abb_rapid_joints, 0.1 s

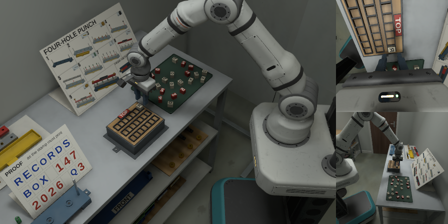R joints 15 38 102 0 39 113, 586 -142 866, 1 0 -100, 78 -62 0, 30. Torso joints 490. Base. Camera 439 863 1948, 3 -66 -75, -100 -5 1
MoveAbsJ [15.2,38.4,101.9,0.3,39.4,113.1], vmax, fine, tool0;
g_MoveTo 29.8;
Set_torso [489.7];
Set_base [0.0,0.0,0.0];

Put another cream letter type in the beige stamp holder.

MoveAbsJ [19.7,36.5,105.8,0.3,37.5,113.3], vmax, fine, tool0;
Set_base [-0.3,0.0,0.0];
